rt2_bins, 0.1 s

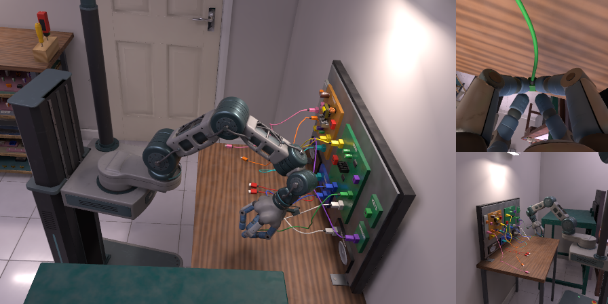R 532 -93 101, -49 -8 -87, -24 -95 22, 16, tips 0 -16 155, 17 0 155, 0 20 157, -20 0 157. Base. Camera 527 -918 1068, -9 78 -62, 98 18 9

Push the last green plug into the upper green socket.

0 134 125 136 130 122 149 253 128 128 128 128 128 128 128 128 128 128 128 128 128 128 128
